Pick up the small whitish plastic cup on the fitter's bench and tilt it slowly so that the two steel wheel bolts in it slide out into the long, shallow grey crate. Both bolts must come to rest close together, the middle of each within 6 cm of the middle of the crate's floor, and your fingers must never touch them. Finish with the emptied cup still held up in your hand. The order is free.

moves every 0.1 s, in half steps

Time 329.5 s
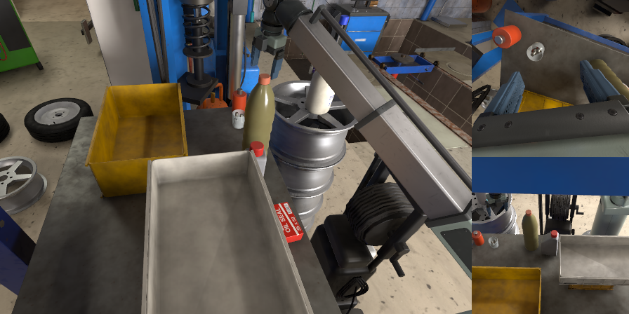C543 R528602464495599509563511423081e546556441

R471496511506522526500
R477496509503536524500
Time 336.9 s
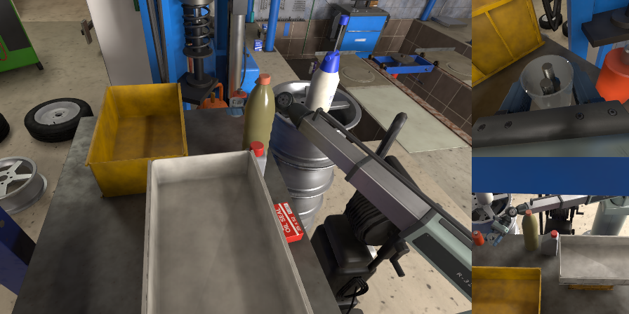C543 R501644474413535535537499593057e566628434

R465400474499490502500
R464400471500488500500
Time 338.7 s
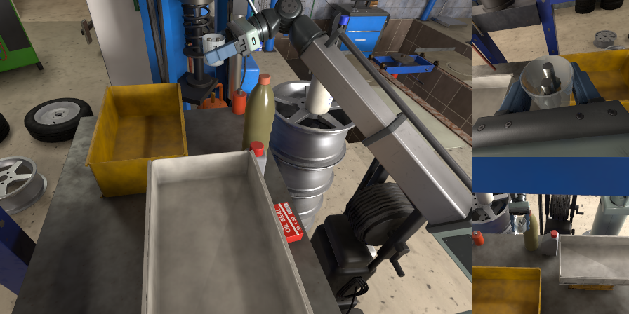C543 R484568410412534468466500594057e550560412

R518508384500474500500
R514514386500474500500
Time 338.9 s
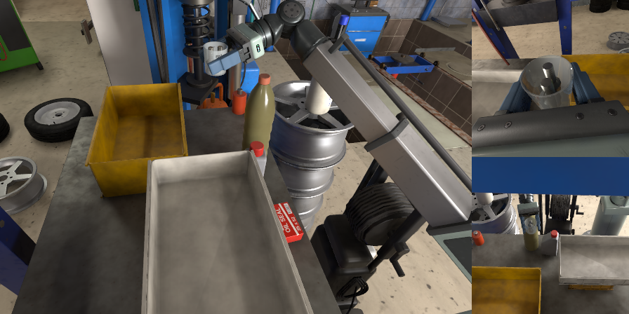C543 R486569397415534459457500590057e550561405

R510518389500476500500
R507522389500478500500
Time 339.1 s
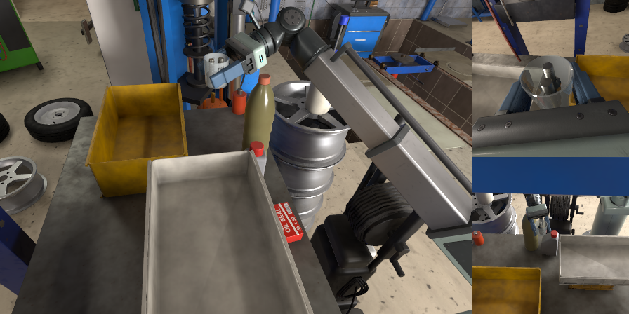C543 R487571385419534452448500586057e550563398

R506524388500480500500
R502526393500480500500
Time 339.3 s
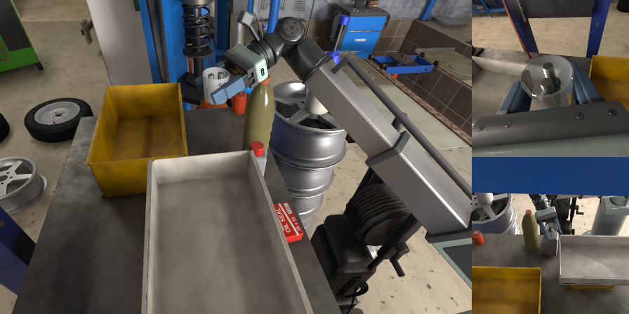C543 R488574372423535446442500581057e549565389

R501528395500480500500
R501530395498482499500
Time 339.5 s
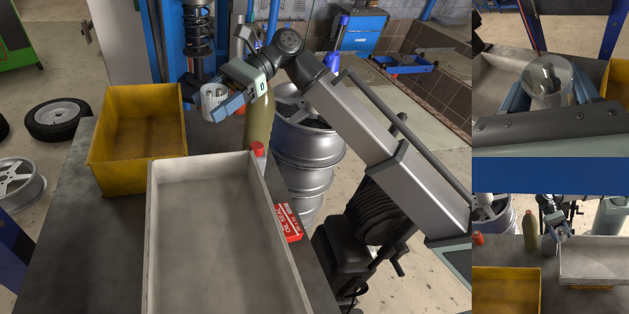C543 R488577360428535440436499577057e547568381

R501532392498482499500
R501534395500482500500
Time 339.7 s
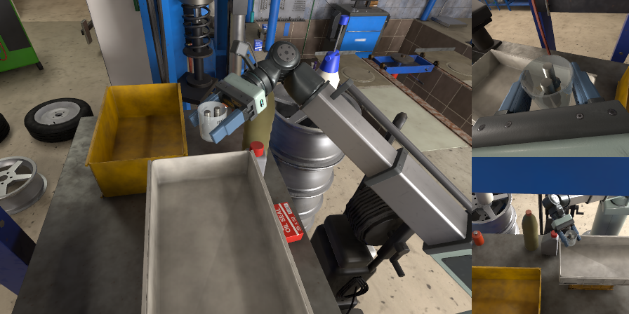C543 R488580348432534435431500572057e545572373

R501534395500482500500
R502534397500482500500
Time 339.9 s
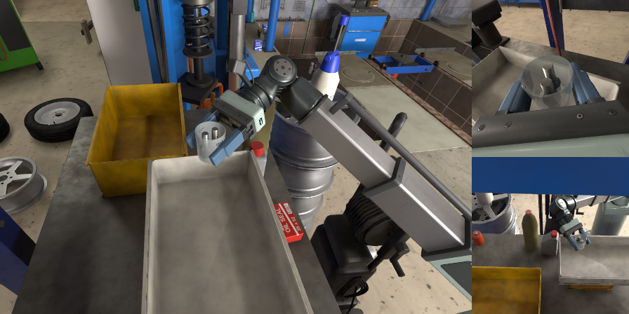C543 R488584336437534431426500567057e543576364

R503534403500482500500
R504530416500484500500
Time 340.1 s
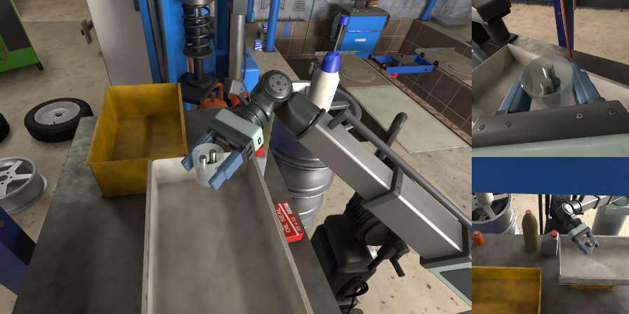C543 R488588325442534426422500562057e541579356

R503522435500488500500
R503514456500492500500
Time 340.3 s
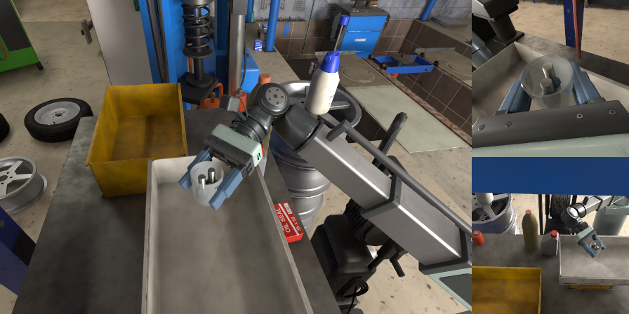C543 R488591318445534424419500558057e540582351

R501508474500494500500
R501504488
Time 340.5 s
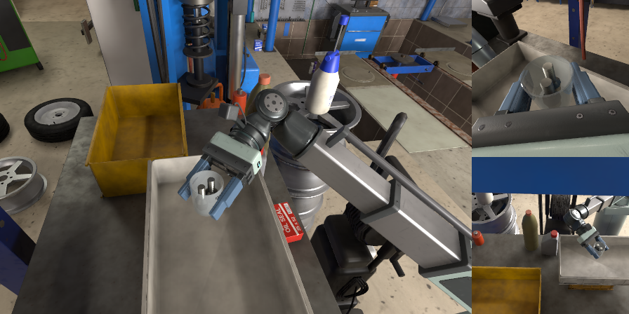C543 R488592314447534423417500556057e539583349

hold
hold
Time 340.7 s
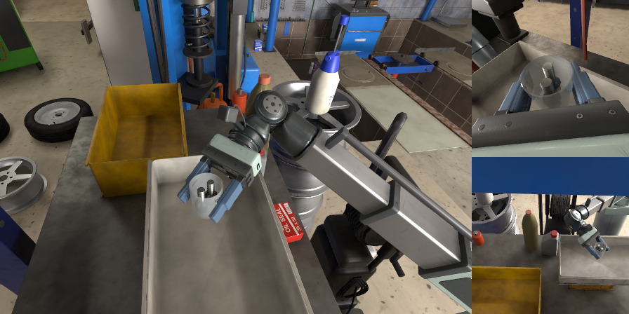C543 R488592314447534422417500556057e539583348

hold
R499500502503498499500
R500502500508496503500
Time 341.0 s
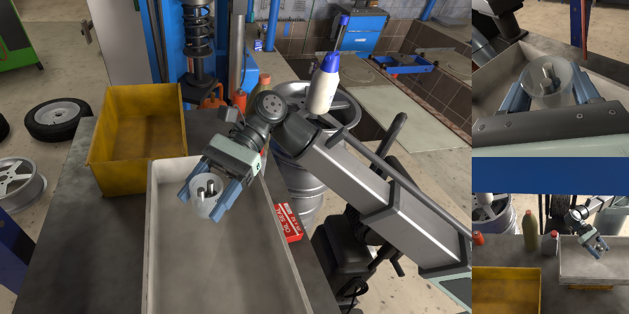C543 R488592314448535422417500556057e539583349

R500508500515490503500
R500512500522486503500
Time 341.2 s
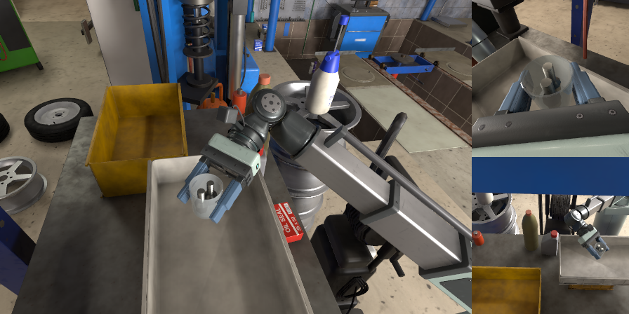C543 R488593314450539423415496553057e538582349

R497516501525484505500
R497518501530482506500
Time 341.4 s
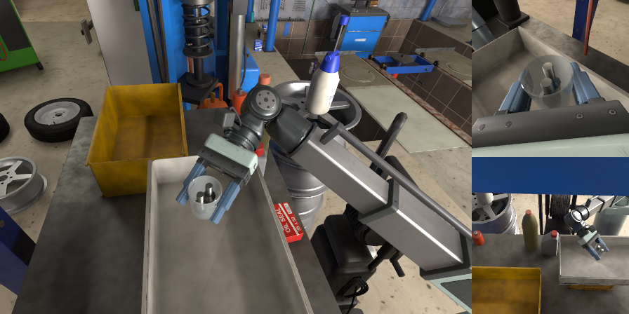C543 R488595314454545424412489547057e535580348

R499520502533482505500
R499520502532482507500
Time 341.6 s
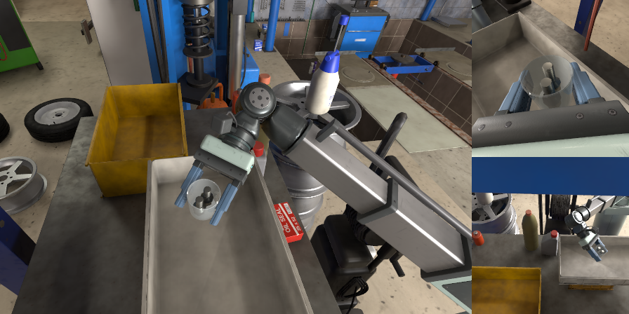C543 R488597314458554427410482539057e532577347

R497520501532480507500
R496522502533480505500
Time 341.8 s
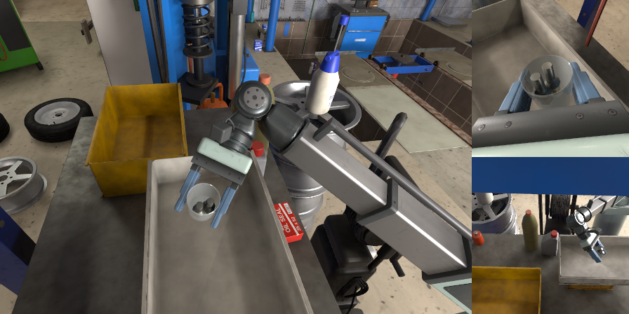C543 R488600314462561431408475529057e530576345

R498522503533482505500
R498524503532482507500
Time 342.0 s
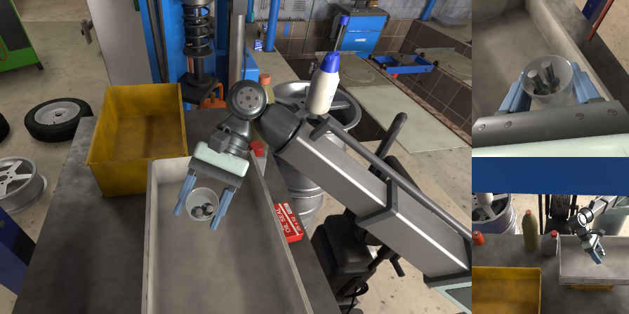C543 R487602315465569436406470519057e528574343

R498524503530480506500
R498524503531480504500
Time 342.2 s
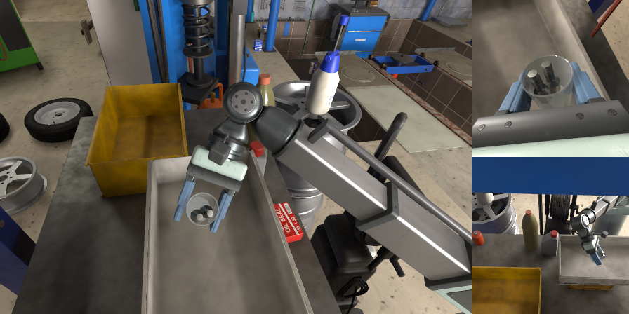C543 R487605315468575442406466508057e526573340

R497524505533482505500
R495526504532482507500
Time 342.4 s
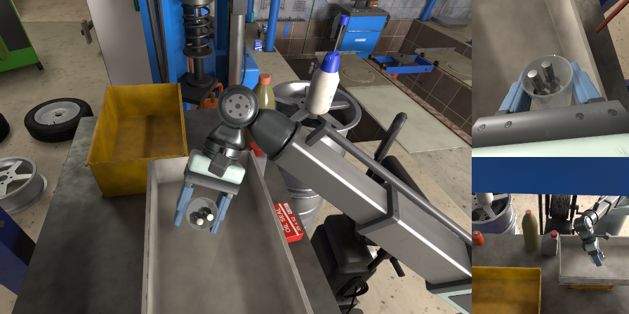C543 R487608315471581450407464497057e524573337

R495526504532480507500
R497524505533480505500
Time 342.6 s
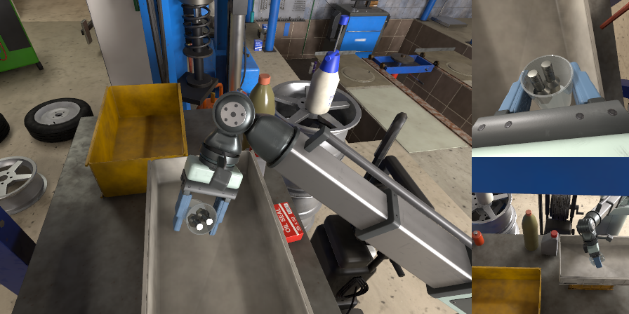C543 R486611316472586457408463485057e523573333

R498524503533482505500
R497524505532482507500
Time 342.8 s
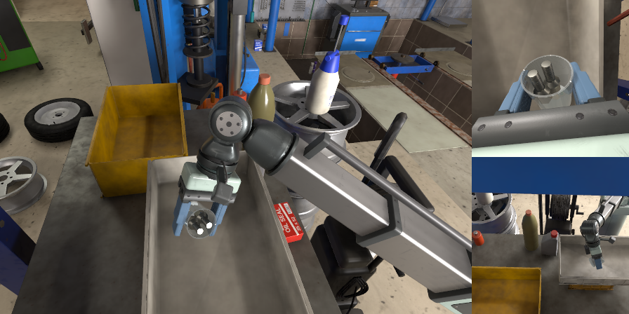C543 R486614316473590467411463474057e523573329

R497524505532482507500
R497522505530482506500
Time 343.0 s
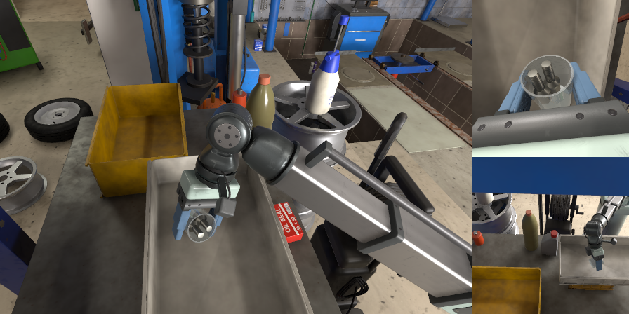C543 R485617317472593476414465463057e523574324

R497520505533480505500
R496520507533480505500
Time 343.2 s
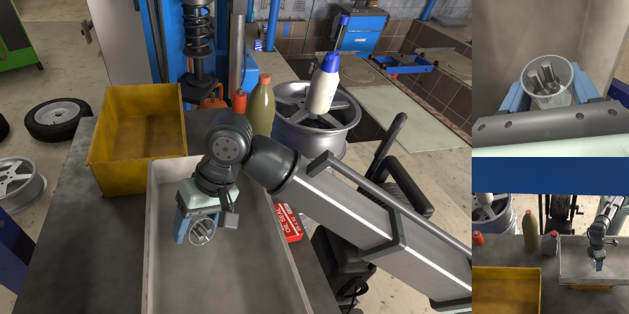C543 R485619317472595485418468453057e523576320

R496520507532482507500
R497518505530482506500
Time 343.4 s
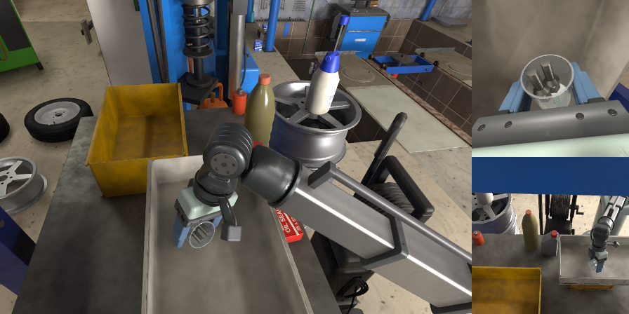C543 R484622318471595494422473443057e523578316

R496514502533480505500
R496512507533480505500
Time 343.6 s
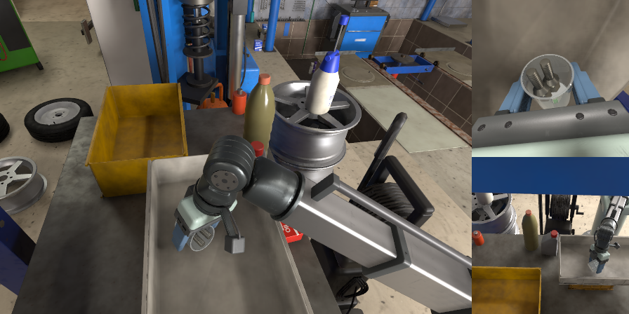C543 R484623319469595504427479435057e524580312

R498512506532480507500
R497510505530482506500
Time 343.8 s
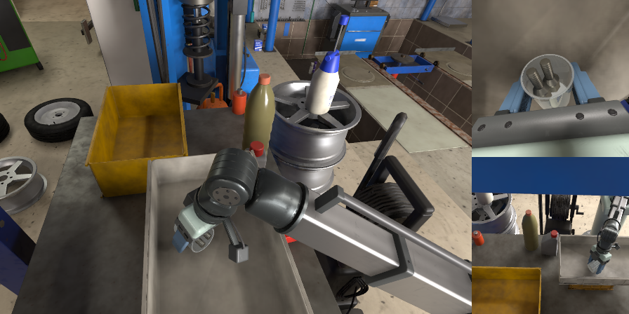C543 R483625319466593512433485427057e525582308

R498506503529484507500
R498502503525488510500
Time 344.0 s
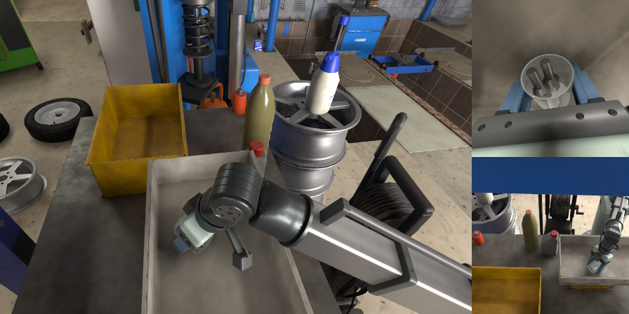C543 R483626320463590521438492422057e527584304

R501500503521492512500
R501498503518494512500
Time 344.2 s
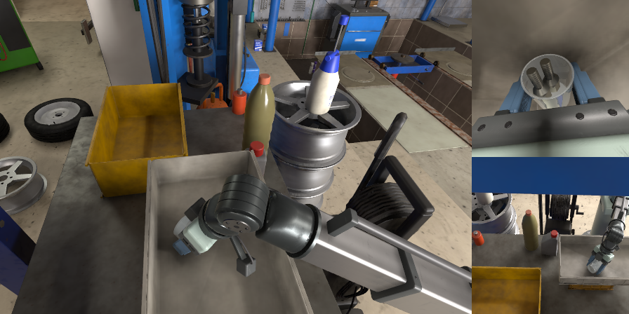C543 R483626320458587527441496419057e530586301

R500496500515496513500
R501496498512498511500
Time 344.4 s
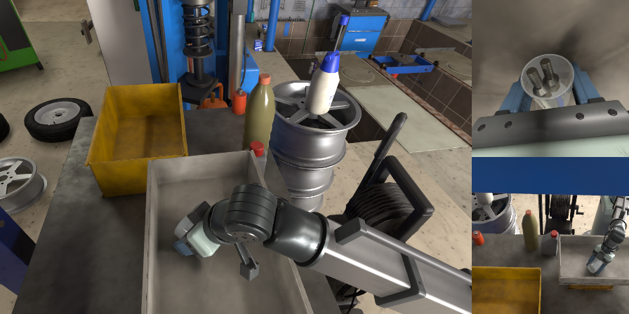C543 R483625320453583531443499418057e532588299

R501496498509498508500
R501496498508498510500
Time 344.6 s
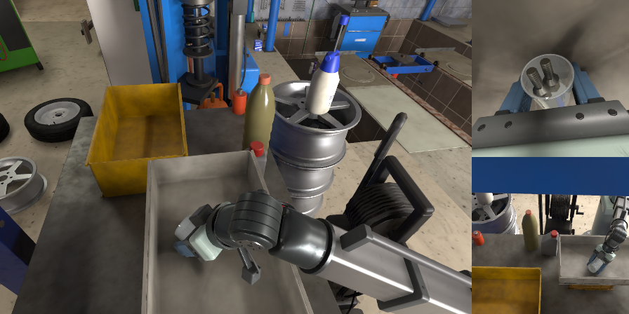C543 R483625320450580534443500418057e534589298

R502496501508500510500
R503496499508500510500
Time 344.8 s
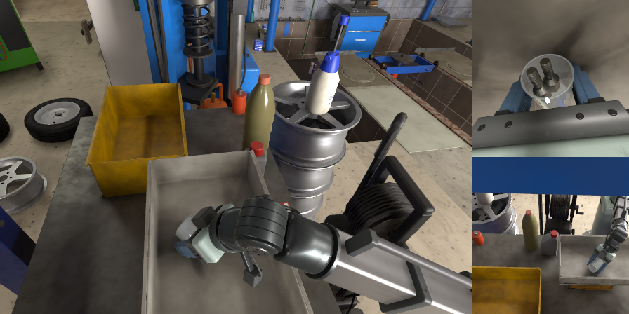C543 R483625320447577536444500417057e536591296

R501496498508500510500
R501494498508500510500
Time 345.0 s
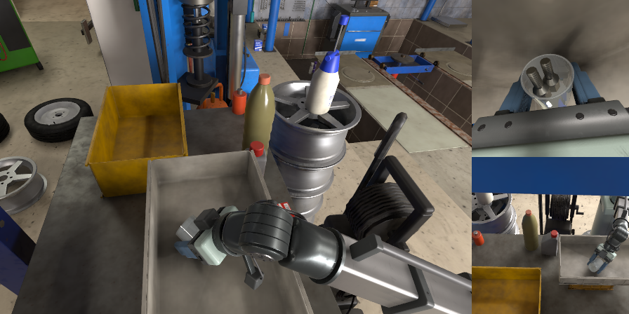C543 R483624320444574538444500417057e538592295

R500494500508500510500
R501496498507500512500
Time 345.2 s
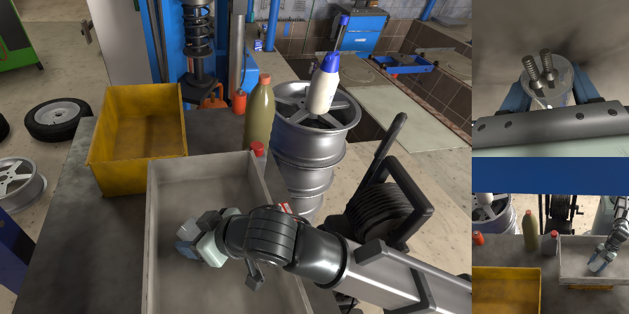C543 R483624320442570540444501417057e540594294

R501496498507500512500
R503496499506500509500
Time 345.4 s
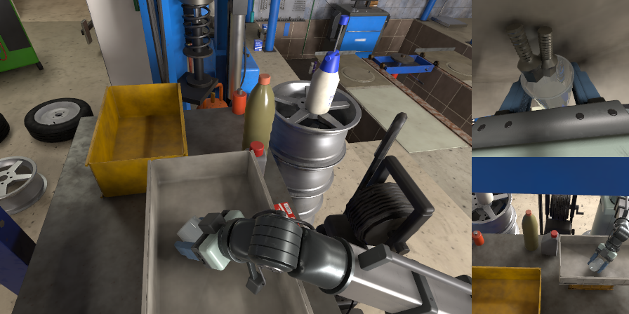C543 R483623320438567542444500417057e542595293

R503496499506500506500
R501498498504500505500
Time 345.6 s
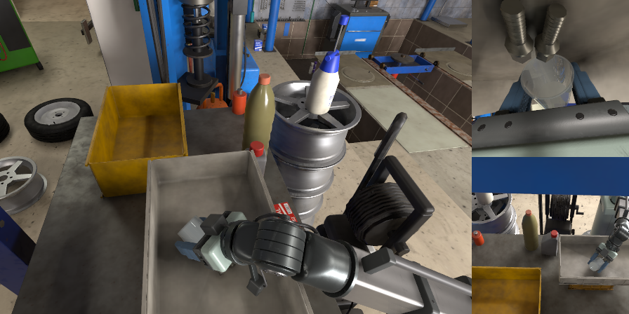C543 R484623320437564543444500417057e543596292

R500500500
hold
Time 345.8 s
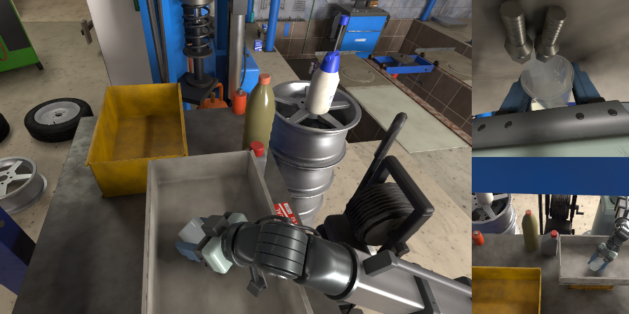C543 R484623320436563544444500417056e543597292

hold
hold
R497498505
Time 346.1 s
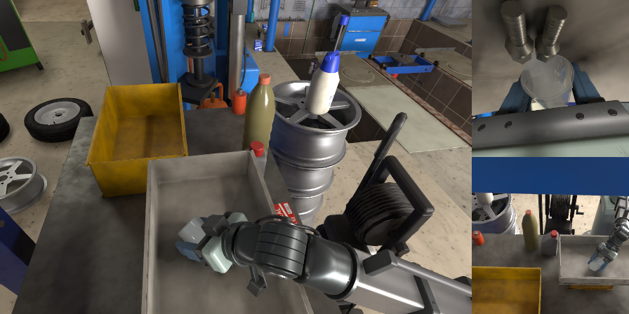C543 R484623320436563544444500417056e543597292

R492498512
R490494518498500496500
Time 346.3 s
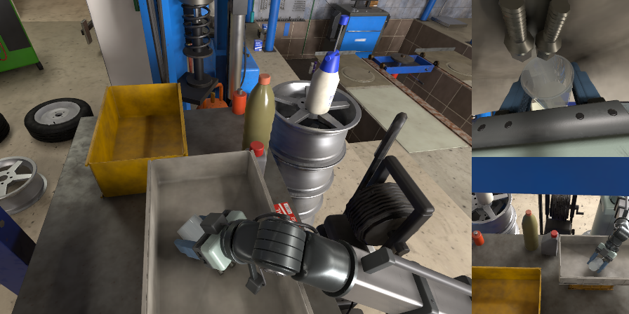C543 R483623321436563544444500417056e542596293

R488490521493500493500
R487482520485502487500
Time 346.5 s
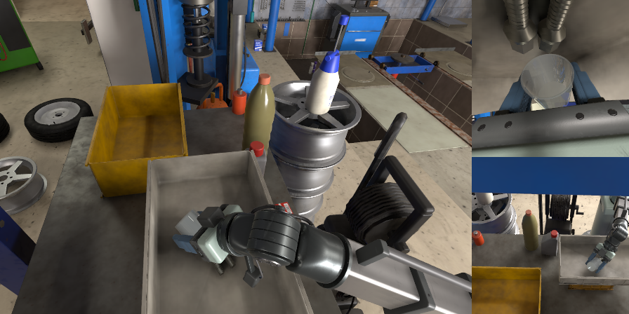C543 R482622323438566542444500417056e540594296

R490478515478506483500
R494474508475508480500
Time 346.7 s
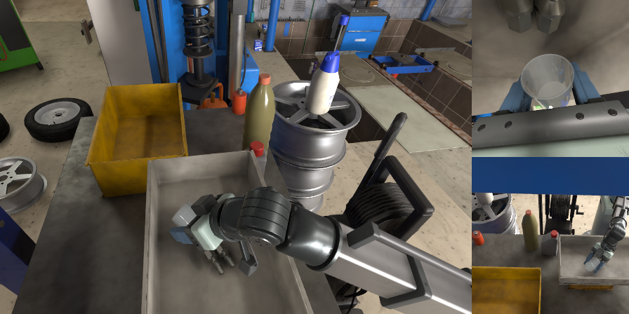C543 R480619325443573537442496419056e535588300

R500476500472508481500
R502478497468510483500
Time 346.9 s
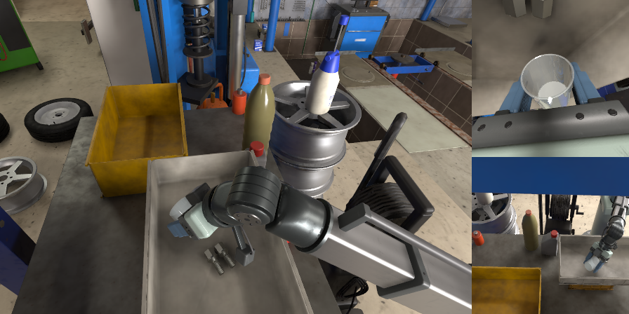C543 R480617325450581531439492421056e531581304

R502480494467512485500
R503482492466512486500
